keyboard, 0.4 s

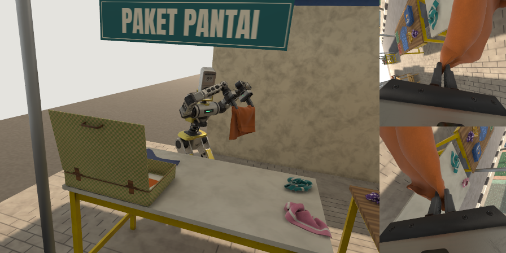R 374 414 1973, 46 71 -54, 46 -70 -54, 9. L 523 414 2099, 46 71 -54, -46 71 54, 7. Base. Camera 808, 2 28 96, 100 -6 0

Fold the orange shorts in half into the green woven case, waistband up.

R> x4 L> x1 B -63 0 0.0
